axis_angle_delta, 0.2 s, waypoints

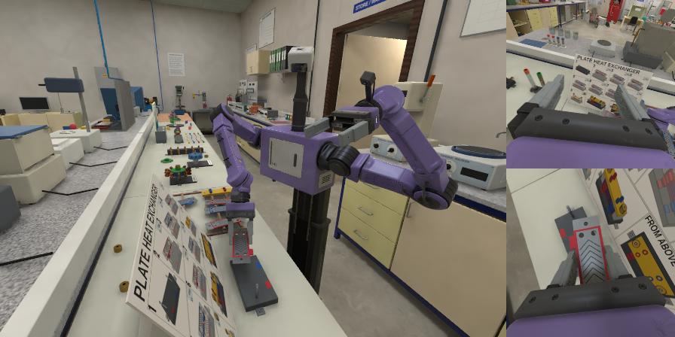R 503 159 1040, 35 48 -80, 80 -60 0, 51. L 428 372 1411, 93 -18 -31, -20 -98 -4, 94. Base. Camera 887 649 1505, -62 -71 -33, -76 66 2

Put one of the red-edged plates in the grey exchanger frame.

right position: 2.5 7.1 -1.4; rotation: 0.05 -0.01 1.00 14.9; gripper: 4.1
left position: 0.0 0.0 0.0
base: 0.1 0.0 -0.1
